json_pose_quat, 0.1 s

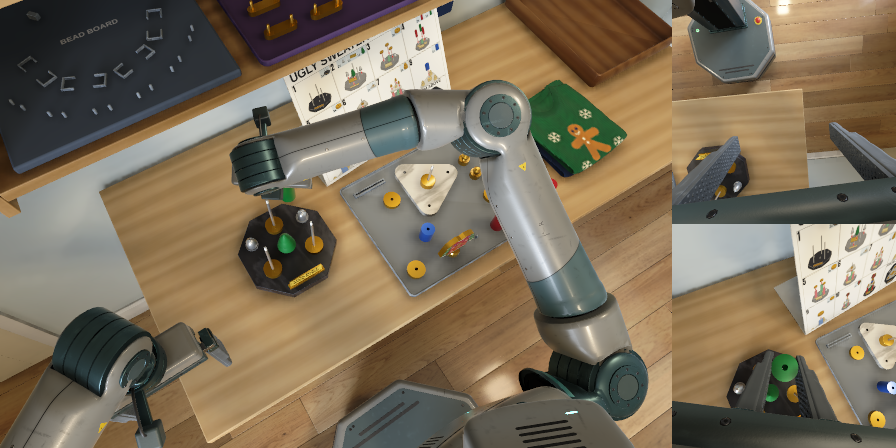R 666 -23 233, 36 -27 -89, -59 -80 1, 31. L 405 299 312, 0 0 -100, 0 100 0, 128. Base. Camera 204 151 1054, 36 -22 -91, -55 -84 -1
{"right": {"position": [0.666, -0.023, 0.233], "rotation": [0.075, 0.925, -0.303, 0.218], "gripper": 0.031}, "left": {"position": [0.405, 0.299, 0.312], "rotation": [0.001, 0.001, -1.000, 0.000], "gripper": 0.128}, "base": [0.000, 0.000, 0.000]}

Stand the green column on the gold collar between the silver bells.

{"right": {"position": [0.688, 0.016, 0.223], "rotation": [0.065, 0.936, -0.263, 0.225], "gripper": 0.021}, "left": {"position": [0.405, 0.299, 0.311]}}
